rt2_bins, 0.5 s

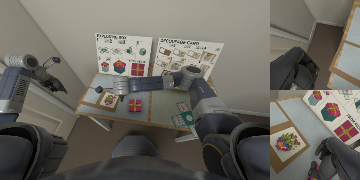R 392 85 73, -15 1 -99, 98 11 -15, 9, tips 17 30 106, 18 64 107, 6 44 74, -10 40 66, -22 39 59. L 408 441 101, -37 -38 -85, -60 -60 53, 0, tips 21 -44 80, 17 -47 124, 6 -44 74, -10 -40 66, -22 -38 60. Base. Head 0 56. Camera 105 2 581, 56 0 -83, 0 -100 0

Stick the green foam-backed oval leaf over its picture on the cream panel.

0 152 45 128 131 120 199 226 128 128 128 128 128 128 128 128 128 128 128 128 128 128 127 128 128 128 128 128 128 255 128 128 128 128 128 128 128 128 128 128 128 128 128 128 128 128 128 128 128 128
